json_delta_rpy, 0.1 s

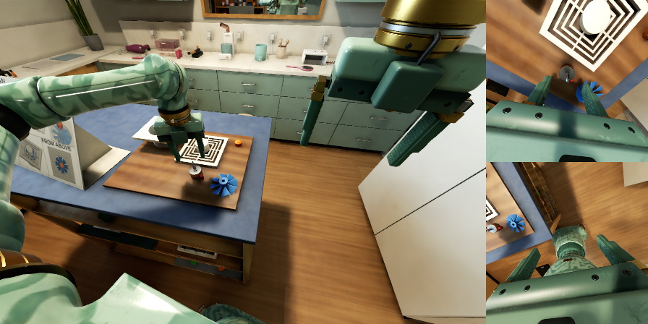R 411 -53 1108, 0 0 -100, 0 -100 0, 110. L 455 295 929, -1 -1 -100, 51 -86 1, 60. Base. Camera 190 28 1262, 64 24 -73, 35 -94 0

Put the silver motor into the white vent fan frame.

{"left": {"position": {"x": -0.5, "y": -0.3, "z": -2.5}}}
